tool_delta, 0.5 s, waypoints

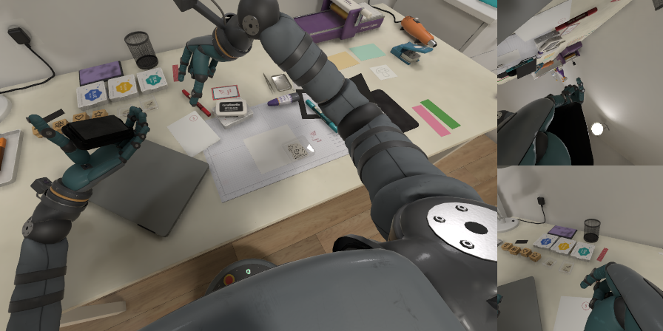R -136 312 383, -48 83 -28, -44 5 90, 54, tips 15 0 125, 15 93 126, 7 44 74, -10 40 66, -21 39 60. L -272 265 260, 17 -85 50, -62 -49 -61, 96, tips 15 26 115, 21 -119 116, 4 -120 117, -12 -120 113, -29 -117 92. Camera 498, 0 87 50, 100 0 0

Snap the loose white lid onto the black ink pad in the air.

R395534489483475528501t500500500i500500500m500500499r500500499l500500500 L500500500t500500500i500500500m500500500r500500500l500500501
